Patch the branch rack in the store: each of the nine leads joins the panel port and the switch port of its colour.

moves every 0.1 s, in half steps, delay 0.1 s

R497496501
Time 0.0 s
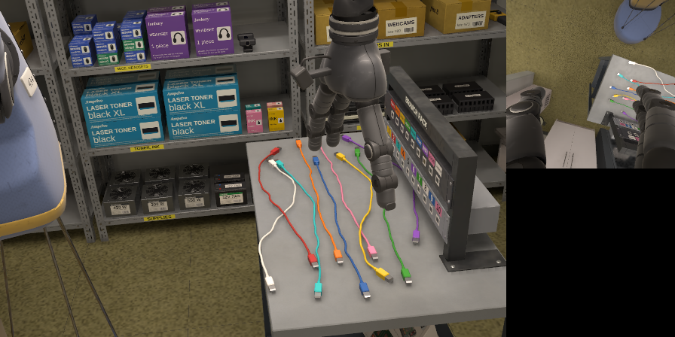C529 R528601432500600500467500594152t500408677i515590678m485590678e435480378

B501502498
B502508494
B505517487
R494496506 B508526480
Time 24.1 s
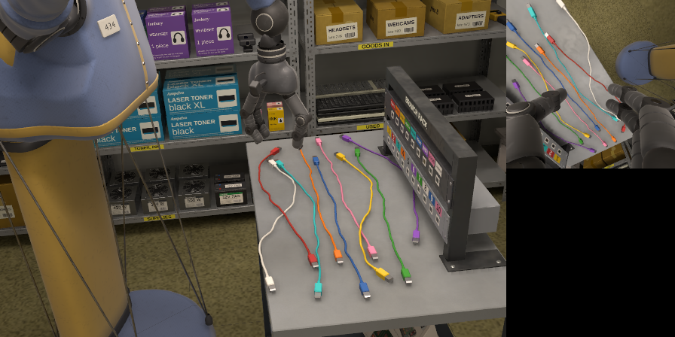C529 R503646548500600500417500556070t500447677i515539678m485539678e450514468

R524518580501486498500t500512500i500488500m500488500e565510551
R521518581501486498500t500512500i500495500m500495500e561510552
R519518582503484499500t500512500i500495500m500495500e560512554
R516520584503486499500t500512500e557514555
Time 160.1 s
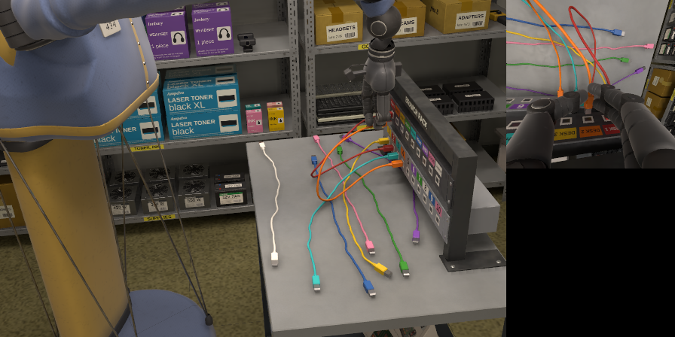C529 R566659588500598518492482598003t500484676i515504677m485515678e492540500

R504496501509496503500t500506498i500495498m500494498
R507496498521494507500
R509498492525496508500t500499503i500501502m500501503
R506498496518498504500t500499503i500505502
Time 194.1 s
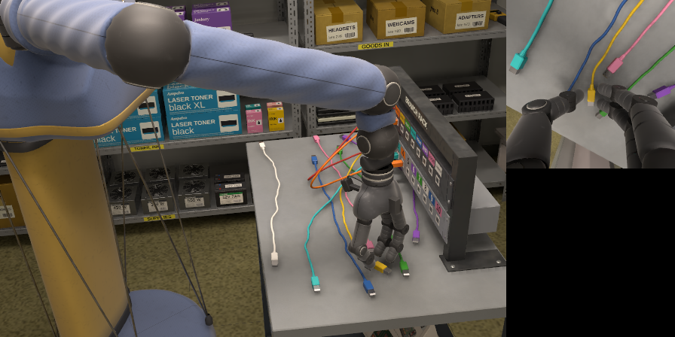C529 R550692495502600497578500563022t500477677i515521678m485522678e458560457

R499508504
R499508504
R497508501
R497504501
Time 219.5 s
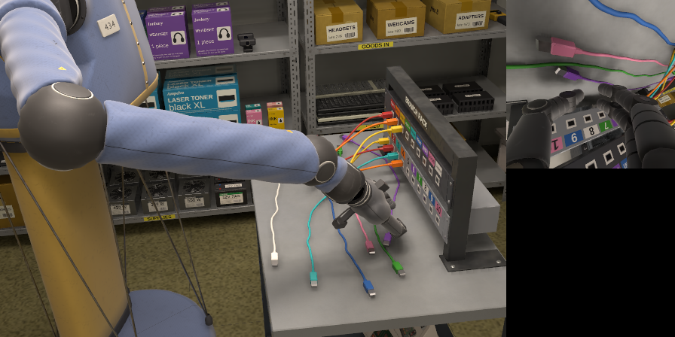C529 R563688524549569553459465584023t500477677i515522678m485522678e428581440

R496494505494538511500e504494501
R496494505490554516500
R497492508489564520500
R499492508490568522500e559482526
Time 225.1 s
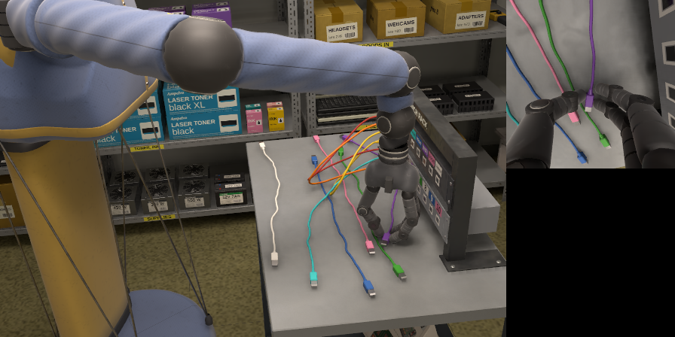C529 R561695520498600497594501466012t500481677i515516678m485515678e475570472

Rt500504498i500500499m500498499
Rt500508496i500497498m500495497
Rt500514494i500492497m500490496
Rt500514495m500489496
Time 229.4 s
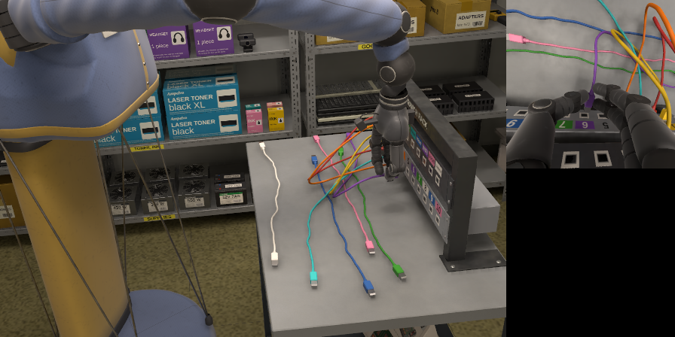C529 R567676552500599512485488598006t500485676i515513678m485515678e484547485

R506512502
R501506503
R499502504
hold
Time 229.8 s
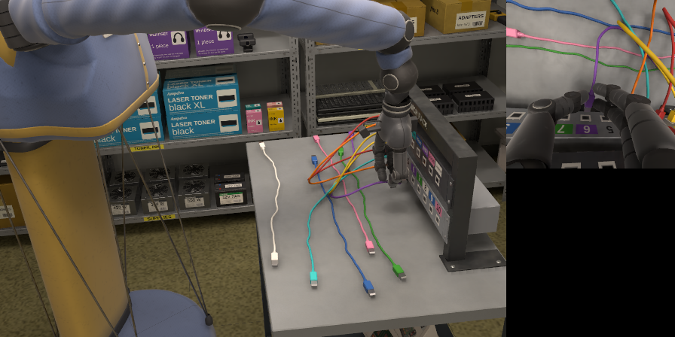C529 R569680552500599512485489598006t500485676i515513678m485515678e485550486

hold
R499498502
hold
hold
hold
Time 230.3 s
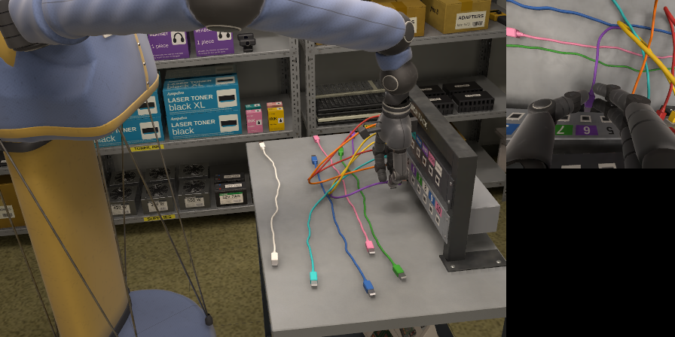C529 R569680552500599512485489598006t500485676i515513678m485515678e485550486

hold
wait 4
R503496499509494499500
R508496496516488495500
R509496492519488494500
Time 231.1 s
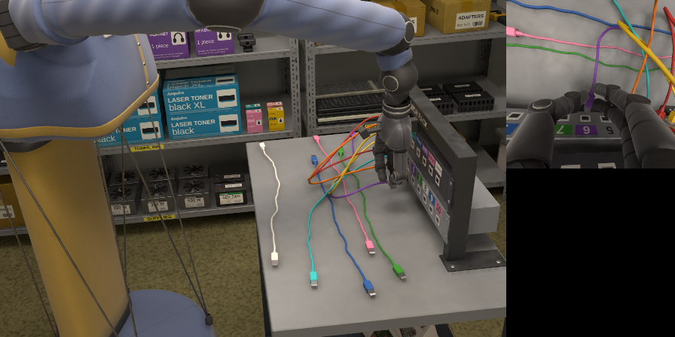C529 R569680552501599514484487598006t500486676i515513678m485515678e484551485

R510496495519488494500
R511496499
R509498503504496499500
R508498509
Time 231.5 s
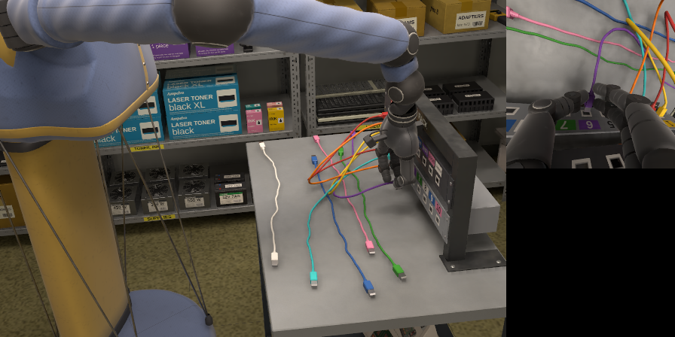C529 R571680551503597525476476594006t500485676i515513678m485515678e480554479

R505498504
R506496502498500499500
R506496502496502499500
R507496504494502498500
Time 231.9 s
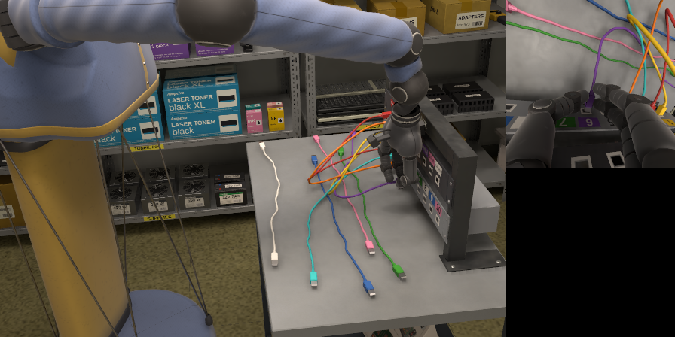C529 R573680551502597525475476594006t500486676i515512678m485515679e481554480

R507496504
hold
R508496503
hold
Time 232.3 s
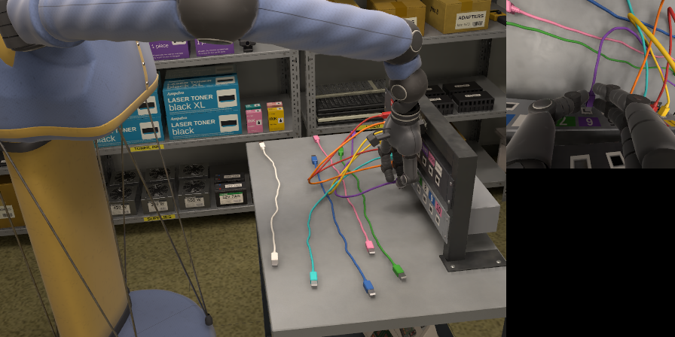C529 R573680551502597523475478594006t500486676i515512677m485516679e482554482

hold
R496496505e500498500
R486496504499500497500
R487496502
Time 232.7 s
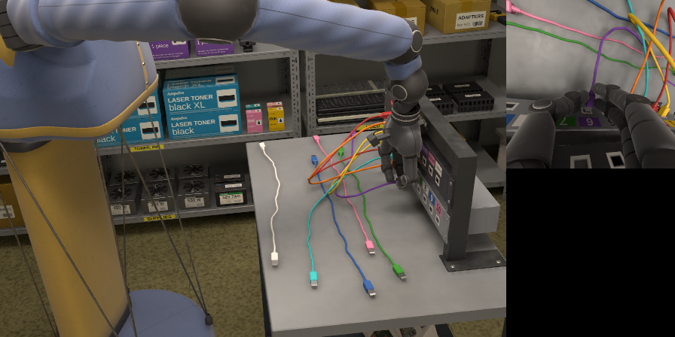C529 R573680551502597523475478594005t500486676i515512677m485516679e482553482

hold
hold
hold
hold
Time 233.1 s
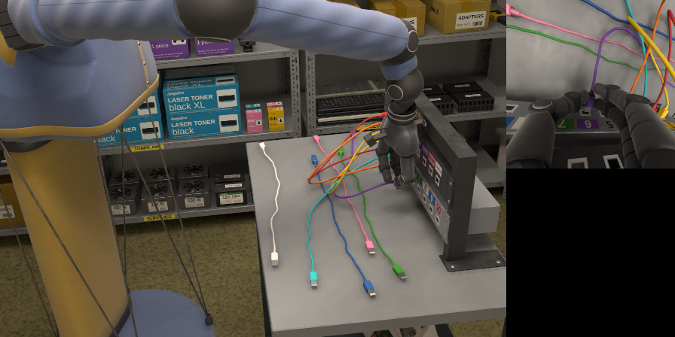C529 R572680551503597523475479594005t500486676i515512678m485515679e481552480

hold
hold
R499498502499506504500
R499498502499512508500
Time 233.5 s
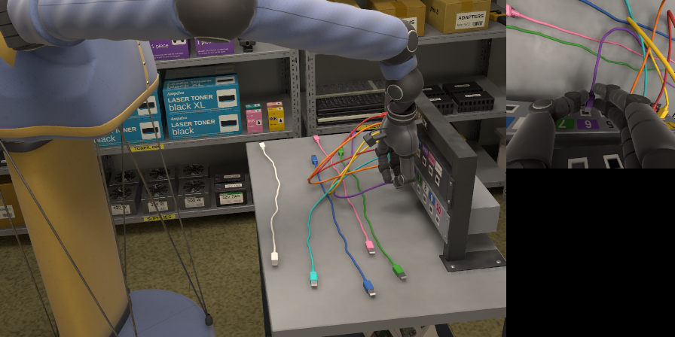C529 R571680551503597523475479594005t500486676i515512678m485515679e481552480

R503498503
R506498502
R508498503
R506498502497500501500
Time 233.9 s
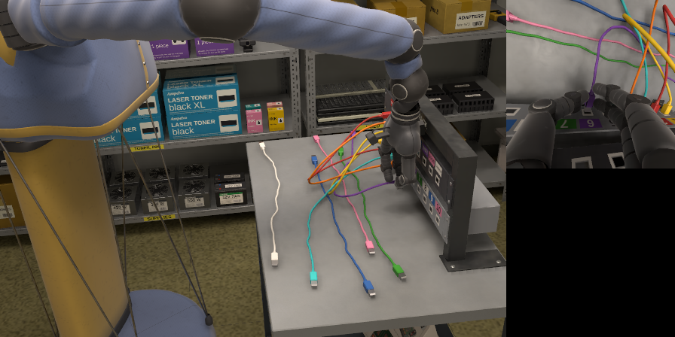C529 R572680551501597522481478596005t500486676i515512678m485515679e482553482

R505498504496500501500
R507496504
R505496504496500499500
R504496501496502499500
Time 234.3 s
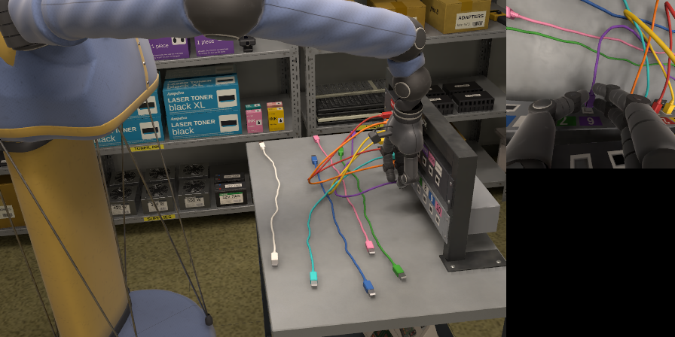C529 R574680552500598521481480596005t500486676i515512677m485516679e484553484

R503498503496502499500
hold
hold
R502496501
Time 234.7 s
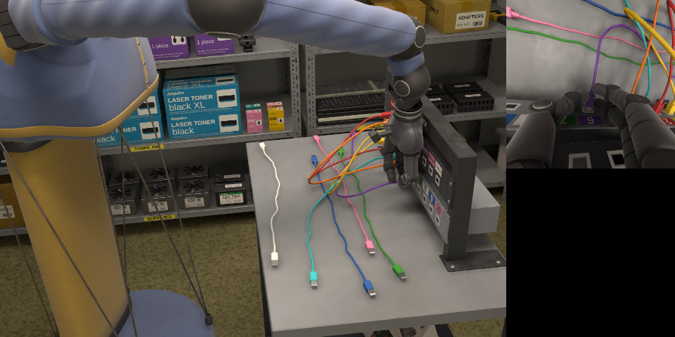C529 R574680552501598519481482596005t500486676i515512677m485516679e485552485

Rt500512495m500486495
R506496502t500513494i500491496
R509498503m500485494
R512498502499500497500
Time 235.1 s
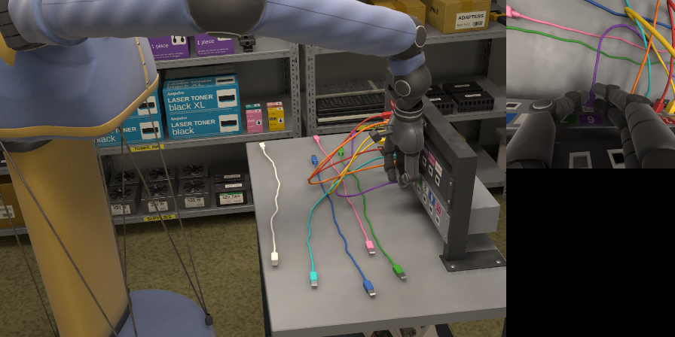C529 R575680552500598519481482596005t500486675i515512677m485516679e485552485

R514498503500500494500
R516498503501500492500
R518498504501500492500
R520498504499500491500
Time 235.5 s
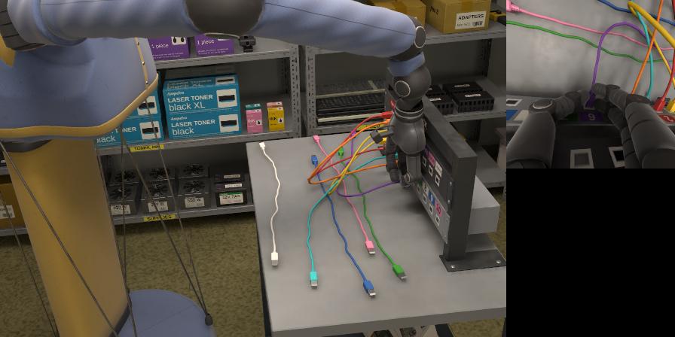C529 R576680551503598519480482596005t500486675i515512677m485516679e485553485

R521498505499502489500
R524498504501502492500
hold
hold
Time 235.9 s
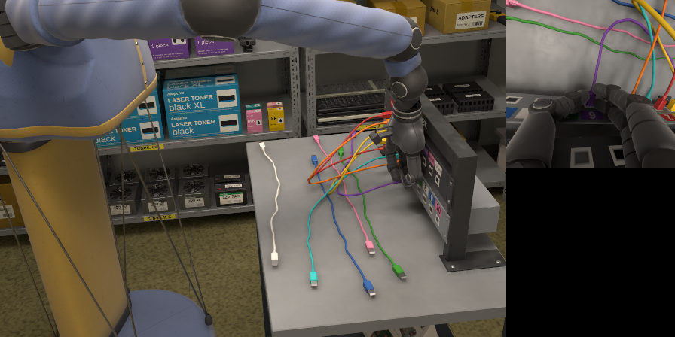C529 R577680551506598519480482596005t500486675i515512677m485516679e484554484

hold
R511498504
R503498503
R497498503e492498491
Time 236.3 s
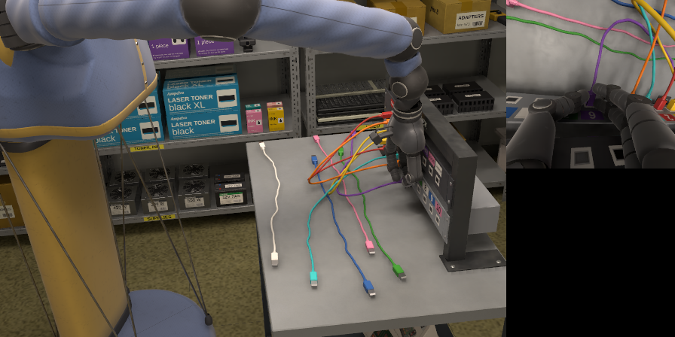C529 R576680551507598519480482596005t500486675i515512676m485516679e484554484

R495498503
hold
hold
R497496503500500500500
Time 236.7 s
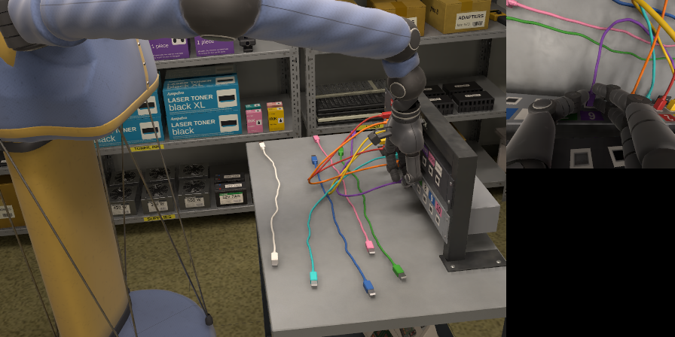C529 R576680552508598519480483596005t500486675i515512676m485516679e483553482

hold
hold
hold
hold
hold
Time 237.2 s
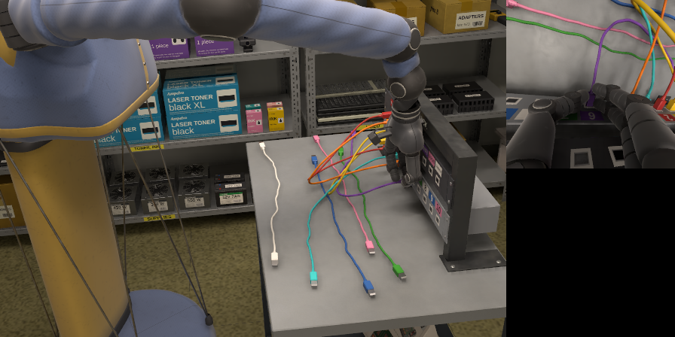C529 R576680552507598519480482596005t500486675i515512676m485516679e483552482

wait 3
Rt500511496i500494498m500487495
Rt500502498i500501499m500495497
Rt500494500i500508501m500504499
Rt500491501i500510502m500506499
Rt500491501i500510502m500506499
R499496502t500496501i500504501m500504500
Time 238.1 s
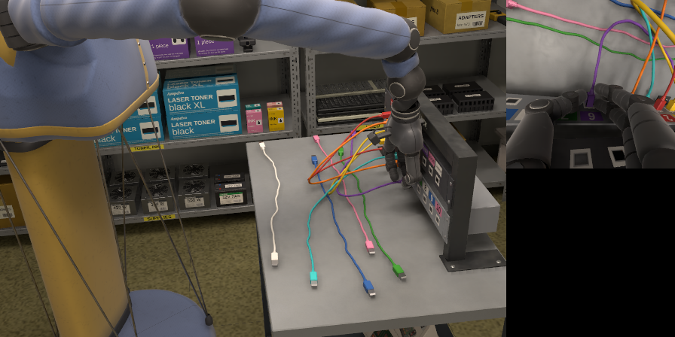C529 R576680551507598519480482596015t500481676i515518677m485519678e482552482

Rm500501500
hold
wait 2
R497492503
R495486503
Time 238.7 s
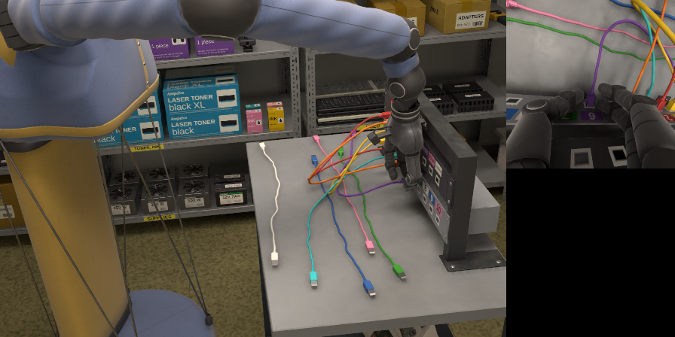C529 R576680551507598519480482596023t500477677i515522678m485522678e482552482

R489470502501500498500
R480452502
R468442487498504499500
R458442469497510501500
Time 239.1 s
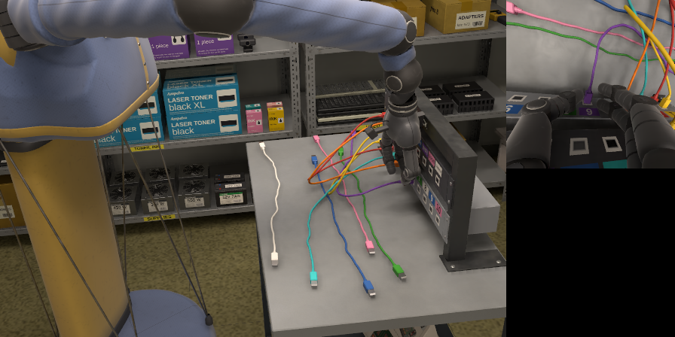C529 R574674551508598520480482596023t500477677i515522678m485522678e480550480

R458446444497524501500e451472456
R466450425497538503500
R476454414494546504500
R482460410494550504500
